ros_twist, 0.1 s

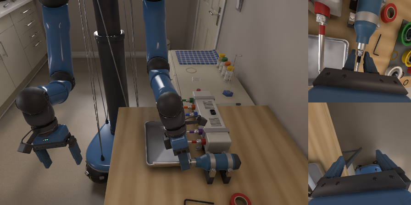R 653 -212 956, 21 13 -97, -21 -96 -18, 94. L 730 175 933, 29 20 -93, 95 -19 26, 27. Camera 1108 -27 1520, -76 19 -62, 23 97 1

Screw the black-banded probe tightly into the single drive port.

right_twist: {linear: {x: -0.001, y: -0.001, z: 0.000}, angular: {x: 0.00, y: 0.00, z: 0.00}}
right_gripper: {position: 0.094}
left_twist: {linear: {x: -0.002, y: 0.001, z: 0.005}, angular: {x: -0.29, y: -1.33, z: 0.01}}
left_gripper: {position: 0.027}
